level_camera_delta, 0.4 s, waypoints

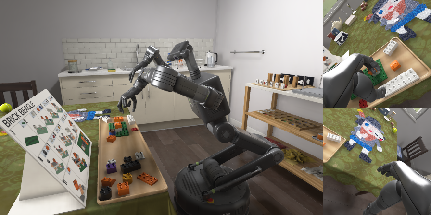R -162 197 1430, 0 100 0, -99 0 -13, 96, tips 15 -12 123, 21 106 124, 4 106 125, -13 107 122, -28 104 102. L -196 322 1110, -1 100 -1, 96 1 28, 45, tips 15 -19 124, 24 -78 126, 6 -79 125, -10 -40 66, -21 -39 59. Base. Camera 403, 0 27 96, 100 2 0

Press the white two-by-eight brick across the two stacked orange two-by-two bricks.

R500500500500500500500 L507533527500499499501t500502500i500501500m500501500r500500500l500500500 B500500500
